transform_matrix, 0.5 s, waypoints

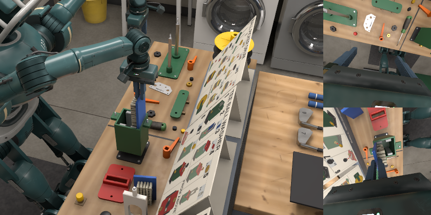R 494 5 299, 1 0 -100, -100 0 -1, 7. L 381 313 299, 0 0 -100, 0 -100 0, 110. Base. Camera 824 -864 1137, -20 69 -69, 96 29 1
right matrix: 0.005 -1.000 0.008 0.494 -1.000 -0.005 0.000 0.005 0.000 -0.008 -1.000 0.299; gripper: 0.007
left matrix: 1.000 0.001 0.000 0.381 0.001 -1.000 -0.001 0.313 0.000 0.001 -1.000 0.299; gripper: 0.110
base: 0.000 0.000 0.000

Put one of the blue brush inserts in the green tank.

right matrix: 0.005 -1.000 0.008 0.494 -1.000 -0.004 0.000 0.005 0.000 -0.008 -1.000 0.244; gripper: 0.000
left matrix: 1.000 0.001 0.000 0.380 0.001 -1.000 -0.001 0.313 0.000 0.001 -1.000 0.299
